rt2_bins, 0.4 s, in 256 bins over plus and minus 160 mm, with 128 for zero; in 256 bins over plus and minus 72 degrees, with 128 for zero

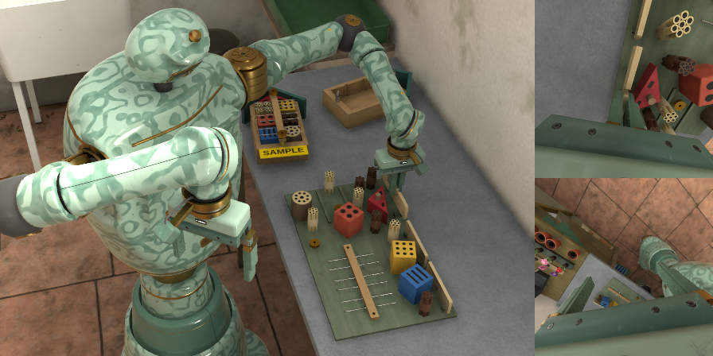R 440 -261 456, -1 0 -100, -96 -26 1, 110. L 382 427 72, -1 1 -100, -61 -79 0, 6. Base. Camera 968 -748 1262, -48 57 -67, 77 64 -2

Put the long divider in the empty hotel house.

0 128 128 128 128 128 128 0 121 136 182 128 128 129 255 128 128 128
